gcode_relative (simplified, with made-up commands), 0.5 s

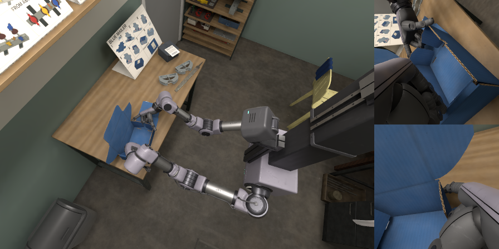R 701 -47 878, -12 80 -59, 96 -5 -26, 96, tips 26 -33 112, 29 134 106, 5 40 64, -11 38 58, -27 36 54. L 697 143 920, 41 16 -89, -13 98 12, 0, tips 21 -44 80, 20 -44 123, 5 -44 74, -11 -40 66, -27 -38 59. Base. Camera 429 355 1940, 3 -43 -90, -96 -27 10

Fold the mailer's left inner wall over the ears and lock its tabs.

T1 G91 G1 X0.0 Y0.0 Z0.0 A0.0 B0.0 C0.0 S90.8
T2 G91 G1 X0.3 Y0.2 Z39.9
T2 M100 (index) 0.6 -2.6 0.4
